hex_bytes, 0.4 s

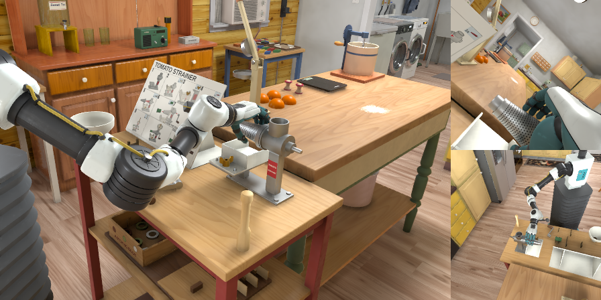R 96 449 1078, 43 83 36, 53 -55 65, 59, tips 15 10 124, 21 83 125, 4 84 125, -13 84 122, -28 86 109. Base. Camera 620, 2 43 90, 100 -4 0

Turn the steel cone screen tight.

7F37FC80AC8C87E7E5640800800800800800800800800800800800800800800800800800800
